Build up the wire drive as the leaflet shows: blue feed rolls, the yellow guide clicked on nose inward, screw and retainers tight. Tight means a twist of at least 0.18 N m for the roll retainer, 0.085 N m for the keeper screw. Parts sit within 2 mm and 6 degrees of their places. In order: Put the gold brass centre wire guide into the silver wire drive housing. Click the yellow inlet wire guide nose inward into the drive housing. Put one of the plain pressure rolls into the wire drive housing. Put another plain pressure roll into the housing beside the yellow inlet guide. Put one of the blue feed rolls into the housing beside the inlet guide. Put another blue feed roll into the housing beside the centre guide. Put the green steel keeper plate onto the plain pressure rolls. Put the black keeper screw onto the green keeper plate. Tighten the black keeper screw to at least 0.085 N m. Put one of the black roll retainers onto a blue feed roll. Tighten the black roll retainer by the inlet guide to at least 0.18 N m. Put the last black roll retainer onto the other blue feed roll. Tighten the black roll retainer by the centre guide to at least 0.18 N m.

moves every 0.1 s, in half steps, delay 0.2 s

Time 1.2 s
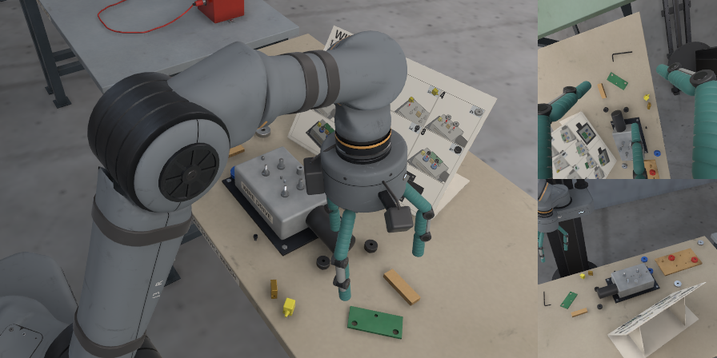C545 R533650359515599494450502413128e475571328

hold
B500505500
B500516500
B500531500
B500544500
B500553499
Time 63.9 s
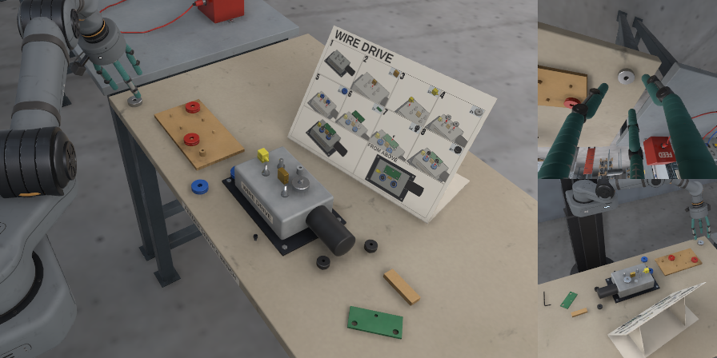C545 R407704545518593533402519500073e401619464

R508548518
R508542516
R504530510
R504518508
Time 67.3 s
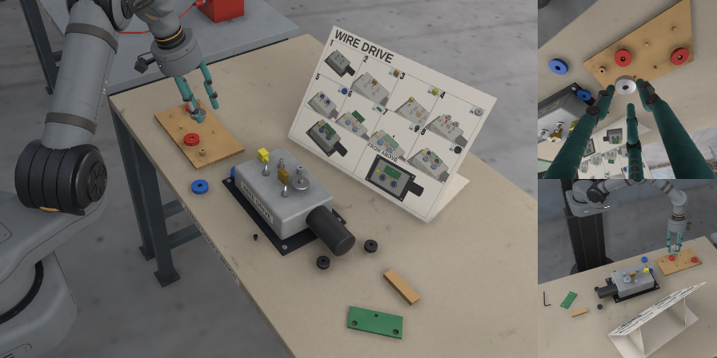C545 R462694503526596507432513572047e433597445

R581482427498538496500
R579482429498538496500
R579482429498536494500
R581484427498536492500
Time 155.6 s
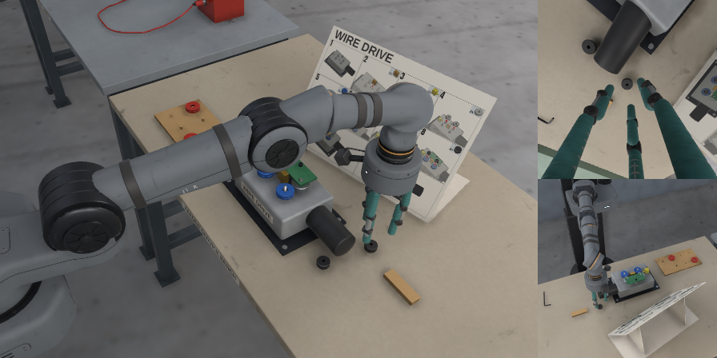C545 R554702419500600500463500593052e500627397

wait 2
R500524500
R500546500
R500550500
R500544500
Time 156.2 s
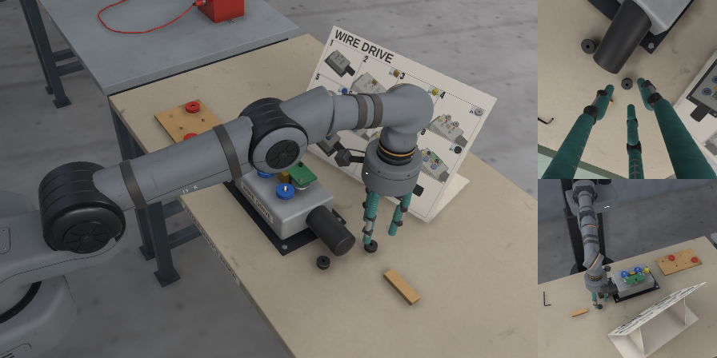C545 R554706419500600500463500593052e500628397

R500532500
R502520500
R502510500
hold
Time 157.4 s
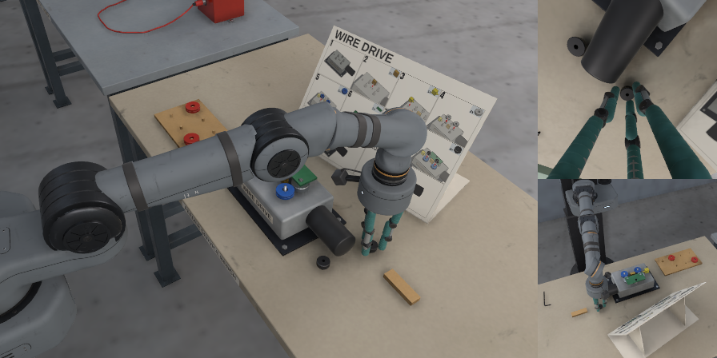C545 R554715418500600500463500593027e500631397

hold
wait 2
R498464502500496500500
R492428506500492500500
R468416522500484500500
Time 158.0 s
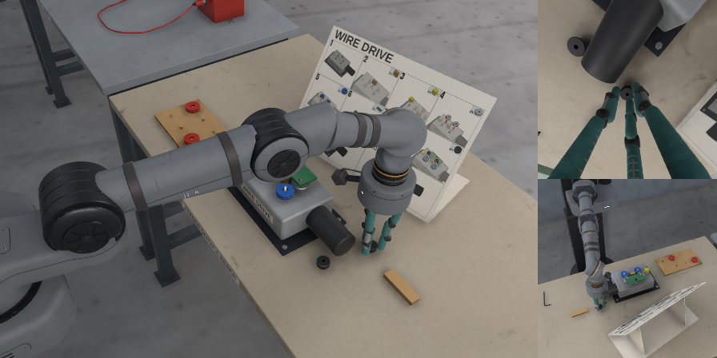C545 R554715418499600500463500593027e500629397

R445426539500472500500
R427438553500466500500
R419452557498468500500
R417462559498468502500
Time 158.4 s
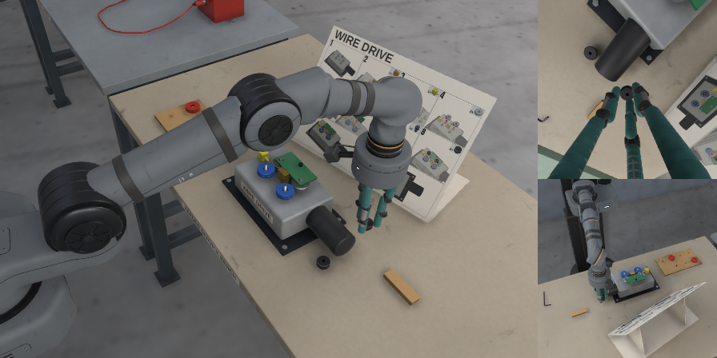C545 R548699423501600501452500588027e495614399

R417466563500466502500
R417468563500468502500
R413472563500468502500
R413480563498466502500
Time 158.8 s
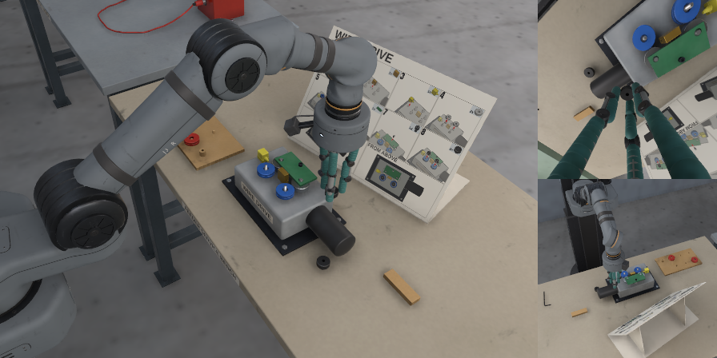C545 R528689438501600501429500570027e479595406

R415486563498468500500
R423494557500472500500
R433500549500474502500
R451508537500480502500
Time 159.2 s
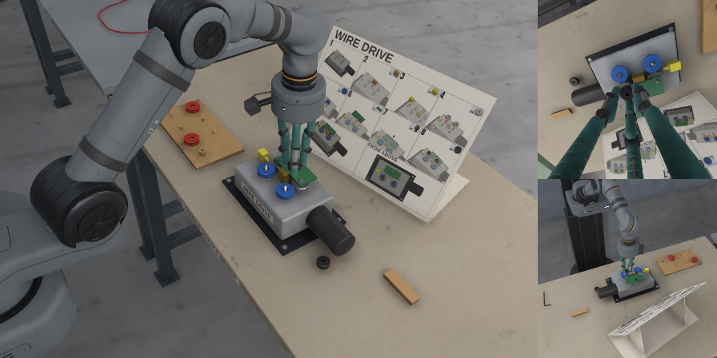C545 R509685451502600500414501551027e468589413

R466516524500486502500
R484514512
R496508504500498500500
hold
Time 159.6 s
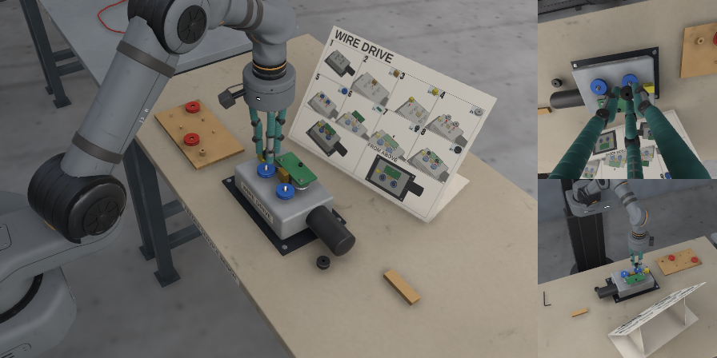C545 R499687458501600500408501539027e464589417

hold
hold
R500506500500500502500
R500512500
R500512500500500502500
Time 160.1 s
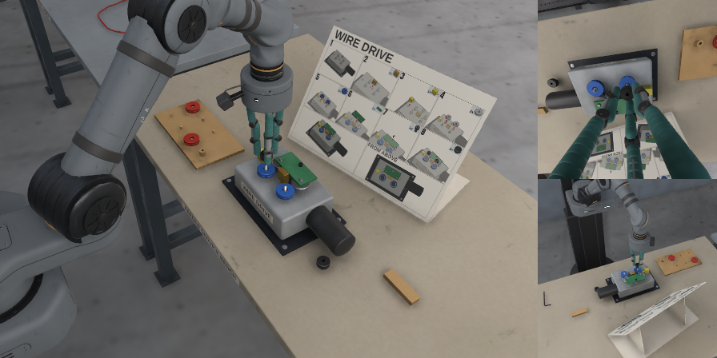C545 R499688458501600500408501539026e464589417

R500506500
hold
hold
R500502498
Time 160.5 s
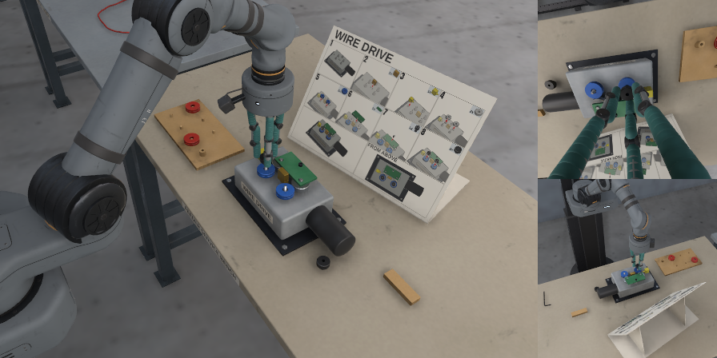C545 R499690458500600500408500539026e465590417

R500506498
R498508498
R498508500
R500510500
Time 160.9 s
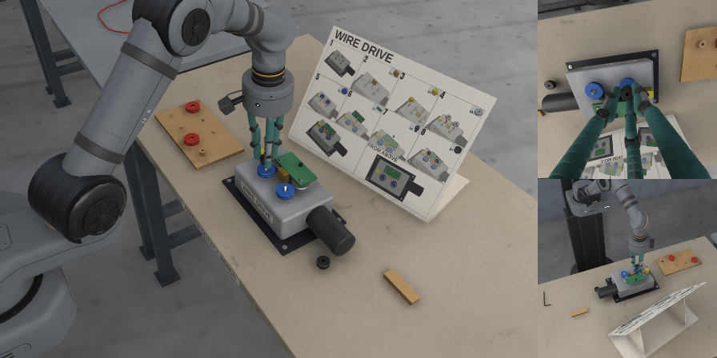C545 R499691458500600500408500539026e465590417

R500512500
R500508500
hold
hold
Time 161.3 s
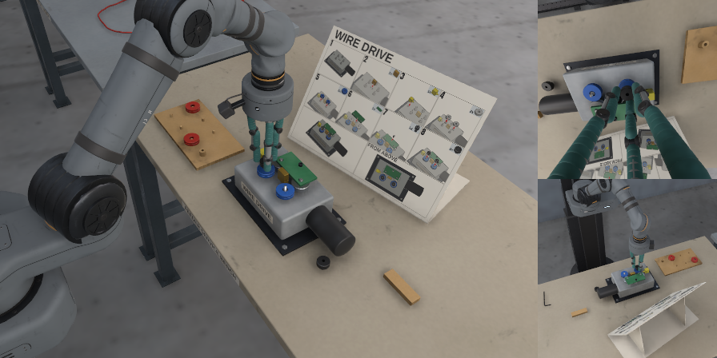C545 R499693458500600500408500539027e466591418

R500502498500544500500e504504496
R500502498500588500500
R500502498500602500500
R500502498500604500500
R500502498500606500500
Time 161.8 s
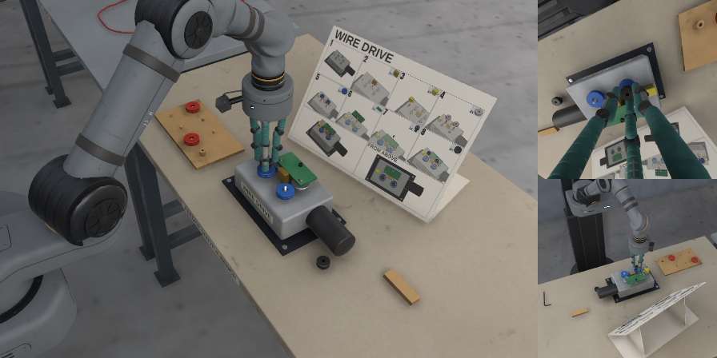C545 R499693458500600500431499573026e466591418

R500502498498604500500
R500502498498604500500
R500502498500604500500
R500502498500604500500
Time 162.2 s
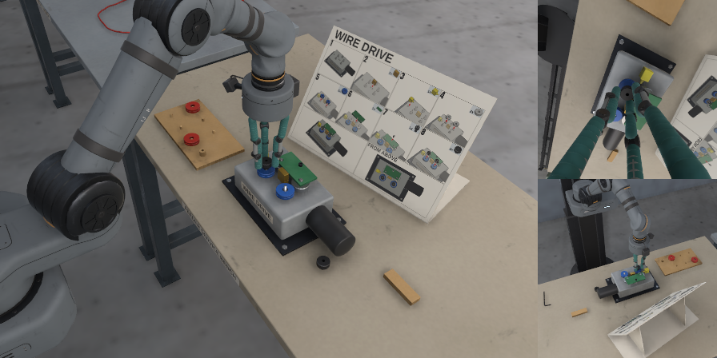C545 R499693458500600500503500600026e465591419

R500502498498604500500
R500502498498604500500
R500502498498604500500
R500502498498604500500
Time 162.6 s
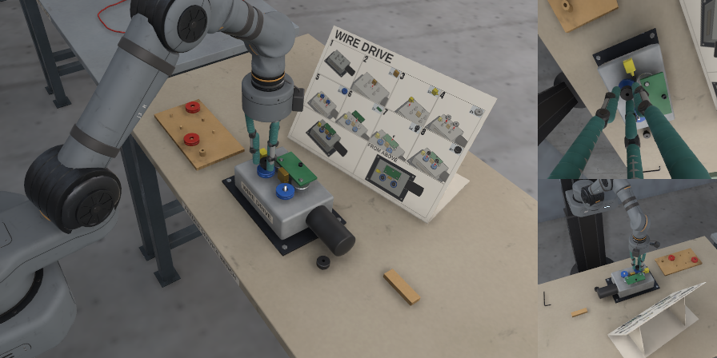C545 R499693458500600501573500569026e464590420

R500502498498602500500
R500502498498604500500
R500502498498604502500
R500502498498602502500
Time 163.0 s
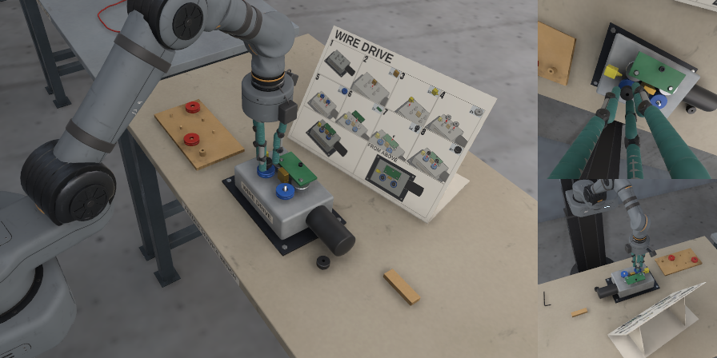C545 R499693458500600501600500497026e462590422

R500502498498596500500
R498502498498560500500
hold
hold
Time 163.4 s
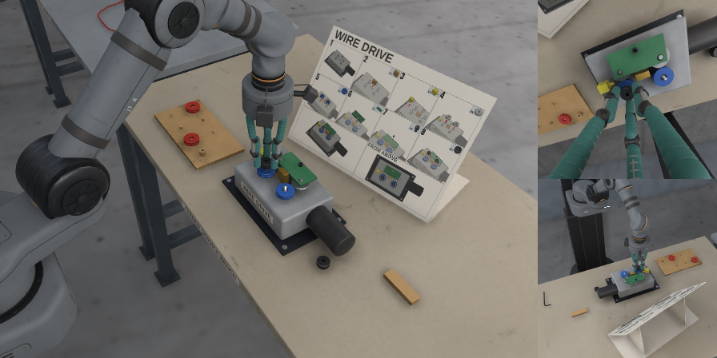C545 R499693458500600501577501436026e461590423

R500502498500500500500
hold
hold
R500502498498498500515
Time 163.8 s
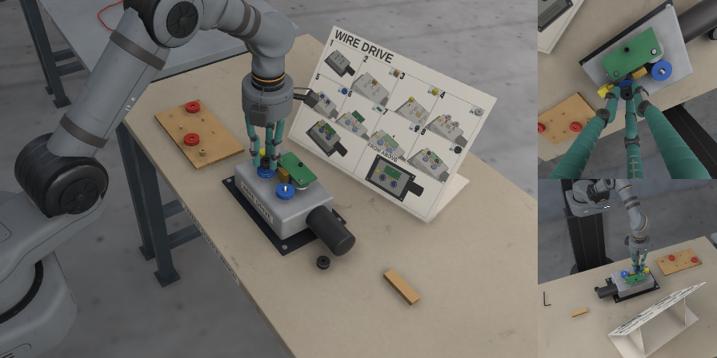C545 R499693458500600501570501429026e461590423

R500502498498498500506
hold
hold
R498498502500492500500
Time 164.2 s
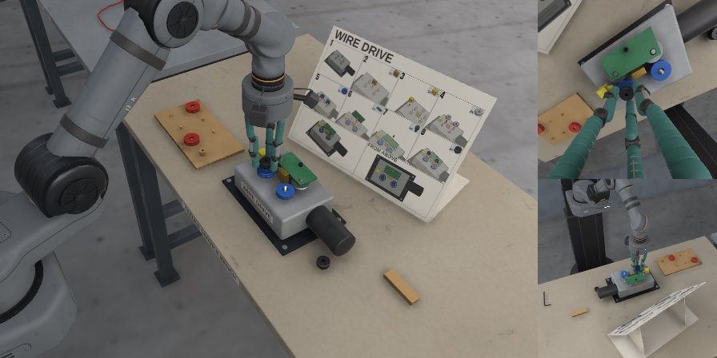C545 R499693458500600500570500429033e461590423

R498500502500454500500
R500500502500414500500
R502500500500396500500
R500500500502392502500
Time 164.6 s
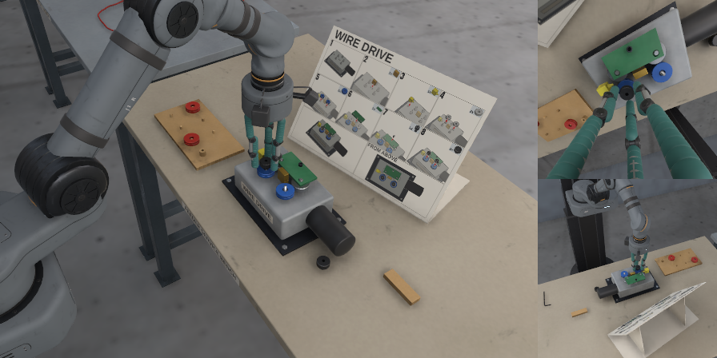C545 R499693458500600500585500447033e462590423

R500500500502392502500
R500500500500392500500
R500500500500392500500
R500500500502392500500
